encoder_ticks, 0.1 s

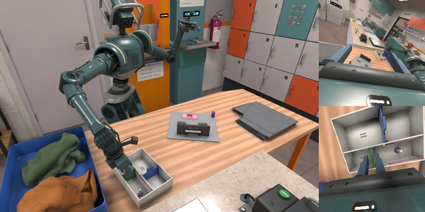R joints 47 92 -74 65 -57 66 -92, 328 -639 911, 18 25 -95, 82 -57 0, 19. L joints 42 42 16 115 -70 81 -3, 412 237 1337, 41 -91 -7, -89 -41 21, 110. Torso joints 452. Base. Camera 634 -1119 1536, -28 82 -50, 95 31 -2
2579,3096,1208,2793,1400,2795,998,19,2528,2525,2233,3354,1249,2975,2016,110,452,0,0,2048

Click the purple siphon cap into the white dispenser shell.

2587,3110,1221,2813,1388,2809,1016,40,2527,2525,2234,3355,1249,2975,2016,110,452,0,0,2048
